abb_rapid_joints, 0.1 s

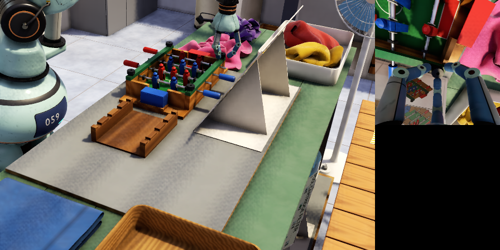R joints -50 49 60 -8 64 -26, 401 493 106, 0 0 -100, 21 98 0, 32, tips 0 -24 146, 21 12 147, -21 12 147. Torso joints 230. Base. Camera 885 -962 726, -32 79 -52, 91 41 6
MoveAbsJ [-49.5,49.0,60.5,-7.9,64.3,-25.6], vmax, fine, tool0;
g_MoveTo 31.8;
Set_thumb [0.0,-23.6,146.2];
Set_index [21.2,12.1,147.0];
Set_middle [-20.6,11.7,146.7];
Set_torso [229.5];
Set_base [0.0,0.0,0.0];

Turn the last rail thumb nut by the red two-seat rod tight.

MoveAbsJ [-49.5,49.1,60.2,-7.9,64.5,-54.6], vmax, fine, tool0;
Set_thumb [0.0,-23.3,146.3];
Set_index [21.1,11.9,147.0];
Set_middle [-20.2,11.9,146.8];
Set_base [-0.1,0.0,0.0];
